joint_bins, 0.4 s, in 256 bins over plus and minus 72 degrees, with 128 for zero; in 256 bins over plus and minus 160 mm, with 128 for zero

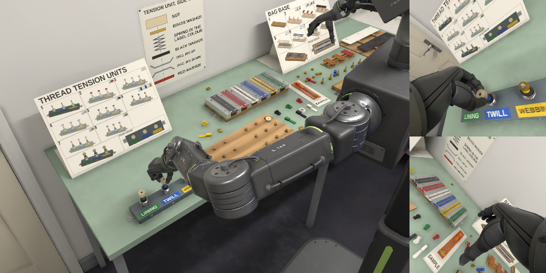R joints 34 91 -20 126 -103 71 -142, 442 -358 291, 0 0 -100, 100 0 0, 81, tips 13 -10 103, 18 89 104, 3 90 105, -11 90 102, -24 88 86. L joints 86 80 -110 105 47 -42 62, 501 425 88, 0 0 -100, -97 -23 0, 14, tips 13 -26 105, 20 -53 105, 6 -52 106, -9 -36 47, -18 -35 42. Torso joints 779. Base. Camera -157 873 933, 54 -53 -65, -72 -69 -4

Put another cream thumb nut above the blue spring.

128 128 128 128 128 128 128 255 128 128 128 128 128 128 128 128 128 128 128 128 128 128 128 129 129 127 124 143 139 101 1 128 128 128 128 128 128 128 128 128 128 128 128 128 128 128 128 128 128 128
